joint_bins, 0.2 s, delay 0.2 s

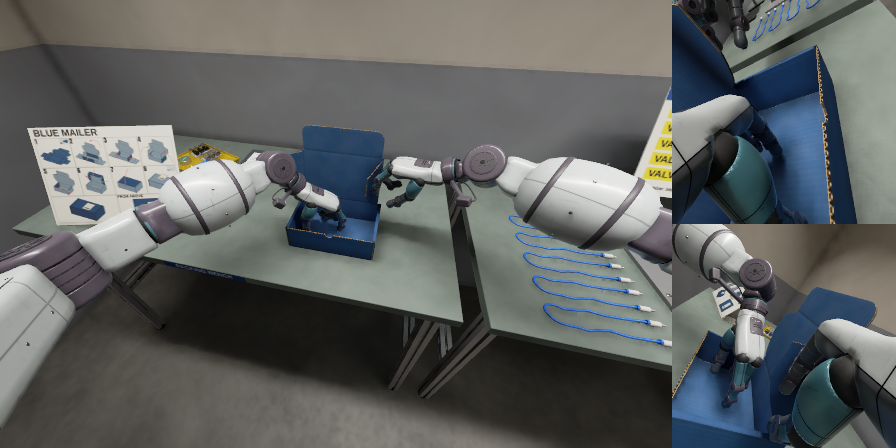R joints 88 57 -71 101 112 -31 -41, 758 -135 149, 22 41 -88, 43 77 47, 16, tips 21 32 153, 23 82 155, 9 54 93. L joints 86 34 -70 86 89 -61 -38, 757 34 22, 1 0 -100, -18 98 0, 52, tips 21 -8 153, 21 -106 154, 9 -54 90. Torso joints 471. Base. Camera 199 0 585, 72 0 -70, 0 -100 0

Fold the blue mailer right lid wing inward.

129 120 130 117 128 124 125 39 128 128 128 128 128 128 128 128 128 128 128 128 128 128 128 128 110 128 128 128 128 128 128 128 128 128 128 128 128 128
